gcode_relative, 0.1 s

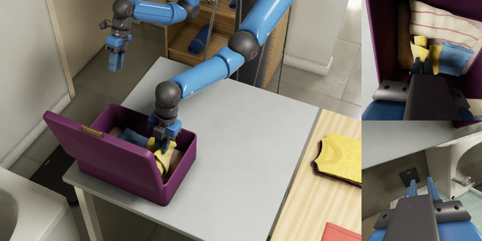R 436 -324 92, 37 0 -93, 93 0 37, 30. L 680 28 89, 12 -6 -99, 5 -100 7, 12. Base. Camera 1448 541 1225, -58 -34 -74, -50 87 0

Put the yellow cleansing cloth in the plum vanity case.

T2 G91 G1 X0.1 Y5.3 Z-4.9 A0.6 B0.4 C0.0 S8.4
